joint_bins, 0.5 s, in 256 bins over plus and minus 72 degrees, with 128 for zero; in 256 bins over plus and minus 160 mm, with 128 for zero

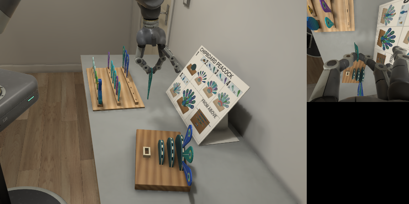R joints -36 27 11 93 -26 64 8, 502 409 236, 11 5 -99, 91 40 12, 0, tips 0 -12 175, 30 105 172, 0 8 178, -30 102 173. Torso joints 752. Base. Camera 672 -567 694, -12 84 -53, 97 21 11

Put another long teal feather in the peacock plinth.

145 126 124 126 131 133 110 0 128 128 128 128 123 130 128 128 128 128 125 129 128 128 128 128
